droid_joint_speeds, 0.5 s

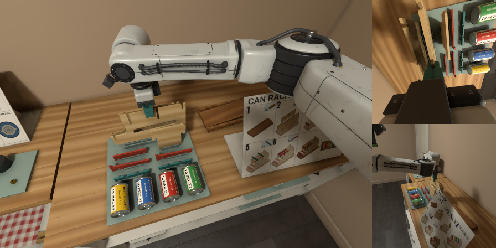R joints 28 81 -93 92 80 -88 164, 905 111 187, 0 0 -100, -98 18 0, 5. Torso joints 571. Base. Camera 510 163 605, 56 -27 -79, -43 -90 0

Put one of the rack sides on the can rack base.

[0.55, 0.06, 0.04, 0.30, 0.07, -0.05, -0.30, 1.00, -0.001, 0.000, 0.000, 0.000]
